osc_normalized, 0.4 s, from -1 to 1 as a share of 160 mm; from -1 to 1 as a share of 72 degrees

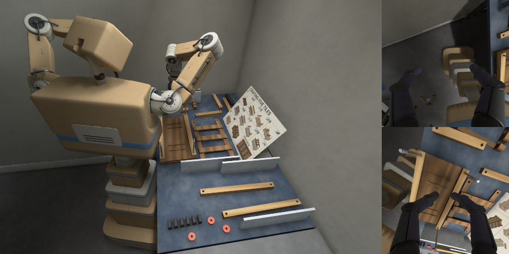R 315 -238 205, -1 0 -100, 57 -82 -1, 24, tips 0 -21 147, 0 19 147. L 384 204 291, 0 0 -100, 0 -100 0, 100, tips 0 59 146, 0 -58 147. Base. Camera -567 -426 821, 73 8 -68, 12 -99 2

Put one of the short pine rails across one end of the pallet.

[0.382, -0.501, -0.004, 0.000, -0.003, -0.565, 0.44, 0.000, 0.000, 0.000, 0.000, 0.000, 0.000, 0.001, -0.007, 0.001, 0.000, 0.000, 0.000, -0.58, 0.000, 0.000, 0.000, 0.000, 0.000, 0.000, -0.002, 0.000, 0.000]
